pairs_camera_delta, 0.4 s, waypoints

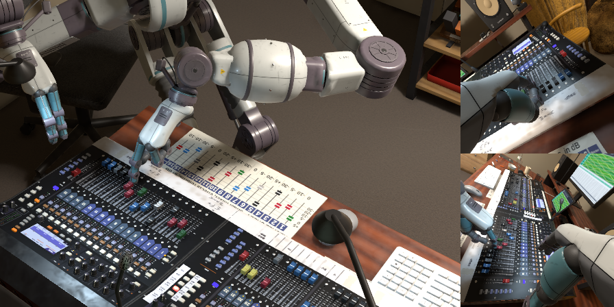R -400 -86 1672, 2 71 70, 49 60 -63, 119, tips 21 -14 152, 30 130 154, 6 130 155. L -163 22 1813, 3 71 70, 59 -58 56, 0, tips 44 -96 117, 40 -136 149, 7 -50 80. Camera 1378, -2 -71 -70

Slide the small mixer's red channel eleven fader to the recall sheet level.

R: position x=+0 y=+0 z=+0 rotation rx=+0.0 ry=+0.0 rz=-0.1 thumb thumb_x=+0 thumb_y=+0 thumb_z=+0 index index_x=+0 index_y=+0 index_z=+0 | L: position x=-34 y=+26 z=-35 rotation rx=-0.2 ry=-0.1 rz=+0.0 thumb thumb_x=+0 thumb_y=+0 thumb_z=+0 index index_x=+0 index_y=+0 index_z=+0 middle middle_x=+0 middle_y=+0 middle_z=+0
